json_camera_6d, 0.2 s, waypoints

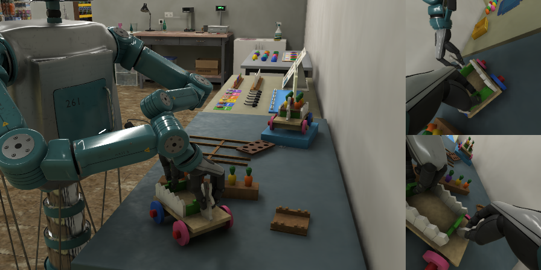R 11 162 953, 1 95 33, 81 -20 55, 1, tips 17 39 124, 25 56 125, 9 55 125. L -82 130 1082, 0 95 32, -56 -26 79, 0, tips 16 -39 124, 17 -55 126, 6 -45 63. Base. Camera 1403, 0 -95 -32
{"right": {"position": [0.011, 0.162, 0.953], "rotation": [-0.581, -0.258, 0.772, 0.814, -0.198, 0.546], "gripper": 0.001, "thumb": [0.017, 0.039, 0.124], "index": [0.025, 0.056, 0.125], "middle": [0.009, 0.055, 0.125]}, "left": {"position": [-0.082, 0.130, 1.082], "rotation": [-0.828, 0.180, -0.530, -0.560, -0.260, 0.787], "gripper": 0.000, "thumb": [0.016, -0.039, 0.124], "index": [0.017, -0.055, 0.126], "middle": [0.006, -0.045, 0.063]}, "base": [0.000, 0.000, 0.000]}

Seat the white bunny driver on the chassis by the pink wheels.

{"right": {"position": [0.011, 0.163, 0.952], "rotation": [-0.582, -0.263, 0.770, 0.813, -0.188, 0.551], "gripper": 0.000, "thumb": [0.017, 0.038, 0.124], "index": [0.025, 0.055, 0.125], "middle": [0.009, 0.054, 0.125]}, "left": {"position": [-0.081, 0.131, 1.082], "rotation": [-0.823, 0.182, -0.538, -0.568, -0.260, 0.781], "gripper": 0.001, "thumb": [0.016, -0.040, 0.124], "index": [0.017, -0.054, 0.126], "middle": [0.006, -0.045, 0.063]}, "base": [0.000, 0.001, 0.000]}
